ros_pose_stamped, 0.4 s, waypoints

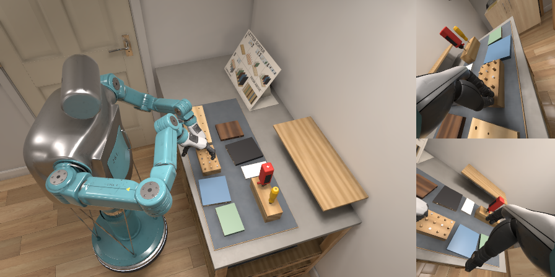R 462 1 257, 0 0 -100, 100 0 0, 96, tips 15 -12 123, 21 106 124, 4 106 125. L 449 185 70, 0 0 -100, -79 61 0, 0, tips 15 -38 124, 24 -50 126, 7 -54 125. Base. Camera 529 -694 1219, -2 63 -78, 100 4 0
right_pose: {position: {x: 0.4621, y: 0.0011, z: 0.2566}, orientation: {x: -0.707, y: -0.707, z: 0.000, w: 0.000}}
right_gripper: {position: 0.0960}
right_thumb: {thumb_x: 0.0150, thumb_y: -0.0120, thumb_z: 0.1231}
right_index: {index_x: 0.0212, index_y: 0.1056, index_z: 0.1243}
right_middle: {middle_x: 0.0040, middle_y: 0.1063, middle_z: 0.1253}
left_pose: {position: {x: 0.4492, y: 0.1852, z: 0.0699}, orientation: {x: 0.441, y: -0.897, z: 0.000, w: 0.001}}
left_gripper: {position: 0.0000}
left_thumb: {thumb_x: 0.0149, thumb_y: -0.0375, thumb_z: 0.1242}
left_index: {index_x: 0.0236, index_y: -0.0499, index_z: 0.1255}
left_middle: {middle_x: 0.0067, middle_y: -0.0541, middle_z: 0.1254}
base: {forward: 0.0000, left: 0.0000, turn_left: 0.000}

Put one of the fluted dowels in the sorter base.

right_pose: {position: {x: 0.4621, y: 0.0010, z: 0.2566}, orientation: {x: -0.707, y: -0.707, z: 0.000, w: 0.000}}
left_pose: {position: {x: 0.4407, y: 0.2123, z: 0.0977}, orientation: {x: 0.441, y: -0.897, z: 0.000, w: 0.001}}
left_thumb: {thumb_x: 0.0154, thumb_y: -0.0390, thumb_z: 0.1238}
left_index: {index_x: 0.0243, index_y: -0.0525, index_z: 0.1257}
left_middle: {middle_x: 0.0067, middle_y: -0.0539, middle_z: 0.1247}
